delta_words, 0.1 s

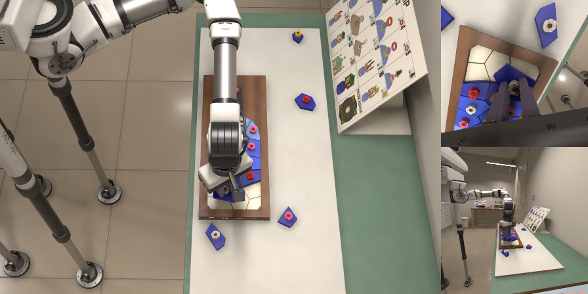R 5 1166 568, 1 100 0, -85 1 -53, 16. Base. Camera 1246, 0 86 50, 100 0 0

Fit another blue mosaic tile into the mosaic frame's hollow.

R left 12 down 10 away 21 tipaway 1 ccw 5 close 16 B500500500
